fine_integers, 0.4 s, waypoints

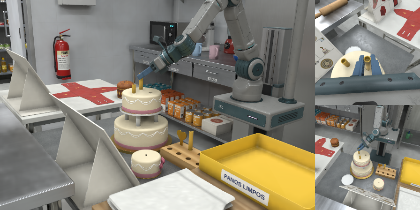R 643 -107 283, 55 -57 -61, -72 -69 0, 15. Base. Camera 1373 990 557, -57 -77 -29, -81 59 2
64303,-10672,28251,23387,-9916,11592,1484,0,0,0

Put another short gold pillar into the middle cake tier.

64303,-10672,24851,23396,-9905,11598,40,-6,0,0
